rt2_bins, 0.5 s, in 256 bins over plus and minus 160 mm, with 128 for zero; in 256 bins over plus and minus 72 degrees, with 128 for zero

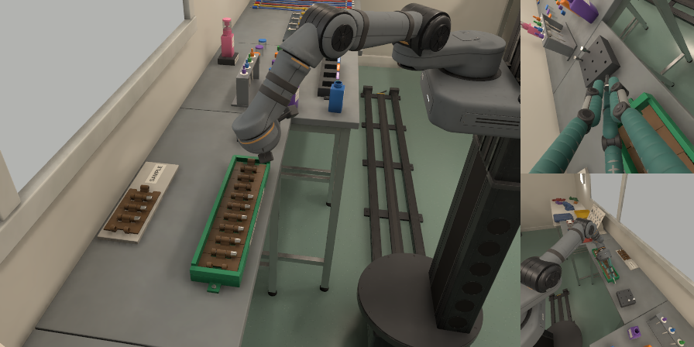R 557 132 95, 9 -83 -56, -98 1 -18, 10. Base. Camera 380 1144 721, 14 -79 -59, -98 -18 0

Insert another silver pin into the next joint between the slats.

0 105 176 115 99 110 182 255 128 128 128
